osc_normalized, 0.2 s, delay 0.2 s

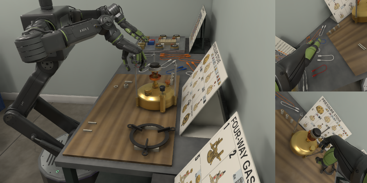R 466 -332 214, 4 -7 -100, 100 -3 4, 38, tips 15 21 124, 24 73 125, 6 73 125, -10 40 66, -21 39 59. L 440 140 185, -4 1 -100, -98 20 4, 30, tips 55 -104 74, 27 -144 97, 5 -153 102, -18 -145 97, -40 -123 85. Base. Camera 492 -1297 601, -2 89 -46, 100 -1 -5

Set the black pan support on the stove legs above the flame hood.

[0.004, -0.048, 0.125, 0.010, -0.008, -0.070, 0.22, 0.000, 0.000, 0.000, 0.000, 0.000, 0.000, 0.000, 0.000, 0.000, 0.000, 0.000, 0.000, 0.000, 0.000, 0.000, 0.000, 0.000, 0.000, 0.000, 0.000, 0.000, 0.38, 0.000, 0.000, 0.000, 0.000, 0.000, 0.000, 0.000, 0.000, 0.000, 0.000, 0.000, 0.000, 0.000, 0.000, 0.000, 0.000, 0.000, 0.000]
